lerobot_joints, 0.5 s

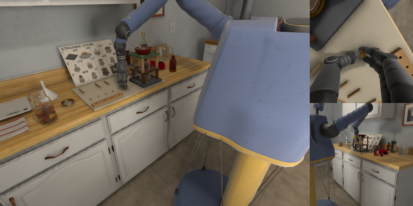R joints 124 13 -128 106 -52 24 62, 723 19 948, -1 3 -100, -48 88 3, 6, tips 0 -15 176, 15 13 177, -15 15 178. Torso joints 622. Base. Camera -35 776 1426, 48 -71 -52, -84 -54 -2
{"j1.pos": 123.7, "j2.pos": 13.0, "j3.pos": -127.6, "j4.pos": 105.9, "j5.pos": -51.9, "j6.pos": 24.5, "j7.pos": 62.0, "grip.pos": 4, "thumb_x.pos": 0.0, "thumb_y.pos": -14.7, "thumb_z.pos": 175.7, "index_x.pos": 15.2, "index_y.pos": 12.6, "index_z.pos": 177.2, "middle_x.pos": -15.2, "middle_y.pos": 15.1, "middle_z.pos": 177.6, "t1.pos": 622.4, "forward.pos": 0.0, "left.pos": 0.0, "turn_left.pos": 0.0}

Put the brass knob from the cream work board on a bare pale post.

{"j1.pos": 132.1, "j2.pos": 13.3, "j3.pos": -126.8, "j4.pos": 106.3, "j5.pos": -52.6, "j6.pos": 33.3, "j7.pos": 47.8, "grip.pos": 0, "thumb_x.pos": 0.0, "thumb_y.pos": -3.5, "thumb_z.pos": 171.3, "index_x.pos": 15.2, "index_y.pos": 4.5, "index_z.pos": 173.9, "middle_x.pos": -15.2, "middle_y.pos": 3.3, "middle_z.pos": 173.7, "t1.pos": 622.6, "forward.pos": 0.0, "left.pos": 0.0, "turn_left.pos": 0.0}
